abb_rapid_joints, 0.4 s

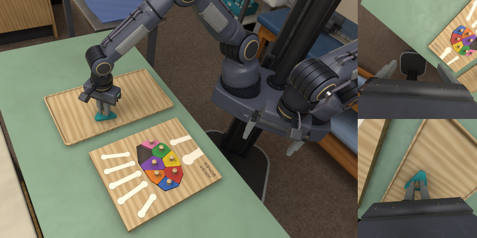R joints 34 36 -16 81 -6 49 -44, 403 -559 38, 0 0 -100, 2 -100 0, 13. L joints -40 38 -3 80 -15 75 43, 445 -38 240, 0 0 -100, 0 -100 0, 110. Torso joints 519. Base. Camera 946 -198 787, -64 -11 -76, -35 93 16
T_ROB_R: MoveAbsJ [33.9,36.5,-15.9,81.1,-5.9,49.4,-43.7], vmax, fine, tool0;
T_ROB_R: g_MoveTo 13.4;
T_ROB_L: MoveAbsJ [-39.6,38.1,-2.9,80.0,-14.6,74.8,42.6], vmax, fine, tool0;
T_ROB_L: g_MoveTo 110.0;
Set_torso [519.2];
Set_base [0.0,0.0,0.0];

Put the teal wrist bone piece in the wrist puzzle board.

T_ROB_R: MoveAbsJ [24.8,31.3,-20.6,83.4,-5.3,53.6,-23.8], vmax, fine, tool0;
T_ROB_R: g_MoveTo 0.1;
